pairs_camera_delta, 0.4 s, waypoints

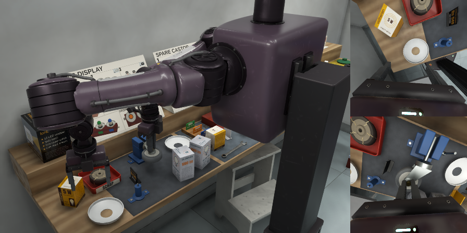R -92 119 1255, 0 88 47, 42 -43 80, 12. L -264 208 1012, 1 88 47, 96 -14 24, 96. Base. Camera 810, -1 -88 -47

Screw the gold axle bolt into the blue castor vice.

R: position x=+3 y=+0 z=-1 rotation rx=+0.2 ry=+47.7 rz=+25.1 grip=-12 | L: position x=+0 y=+0 z=+0 | base forward=+0 left=+0 turn_left=+0.0
